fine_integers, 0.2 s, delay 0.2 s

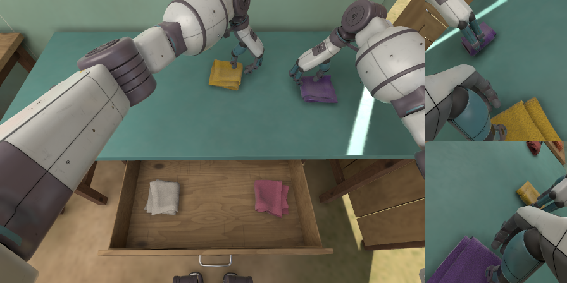R 785 -369 858, 17 -26 -95, 1 97 -26, 35, tips 21 31 153, 30 85 155, 6 85 154. L 859 -117 853, 12 24 -96, 13 96 25, 35, tips 22 -30 153, 30 -85 154, 6 -86 154. Base. Head 0 60. Camera 175 0 1440, 50 0 -87, 0 -100 0
78474,-36888,85776,-145,29466,-3919,3456,2138,3052,15295,2969,8550,15452,572,8546,15420,85911,-11657,85260,2247,30077,3779,3463,2155,-3043,15279,2974,-8507,15415,624,-8584,15427,0,0,0,11,10523

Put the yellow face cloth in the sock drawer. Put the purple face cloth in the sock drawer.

77678,-36411,83961,-130,29390,-3914,3497,2156,3041,15283,2966,8591,15441,569,8549,15392,85899,-11822,83755,2383,30065,3770,3471,2165,-3007,15286,2976,-8592,15470,622,-8552,15386,-7,9,1,11,10551
